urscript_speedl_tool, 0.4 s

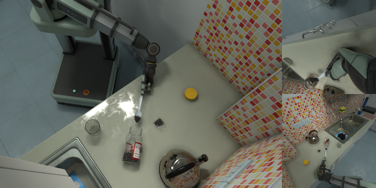R 44 1097 430, -19 -5 -98, 5 100 -6, 0, tips 15 39 124, 17 52 126, 6 45 64, -10 42 57. Camera 2004, 3 93 36, 100 -3 0

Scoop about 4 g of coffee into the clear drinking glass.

speedl(in_tool([0.019, -0.029, -0.001, 0.02, 0.07, 0.01]), a=5)
rq_move(255)
set_thumb([0.000, 0.000, 0.000])
set_index([0.000, 0.000, 0.000])
set_middle([0.000, 0.000, 0.000])
set_ring([0.000, 0.000, 0.000])
